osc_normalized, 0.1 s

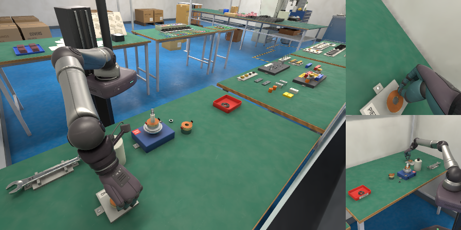R 588 -486 43, -14 -3 -99, 99 -3 -13, 0, tips 16 39 124, 17 52 125, 6 45 63, -10 42 56, -22 42 51. Base. Camera 810 -679 542, -35 74 -58, 89 46 4

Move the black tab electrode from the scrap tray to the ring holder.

[0.000, 0.000, 0.000, 0.000, 0.000, 0.000, 1.00, 0.000, -0.019, 0.000, -0.001, 0.017, 0.000, 0.000, 0.000, 0.000, 0.000, 0.000, 0.000, 0.000, 0.000, 0.000, 0.000, 0.000, 0.000]
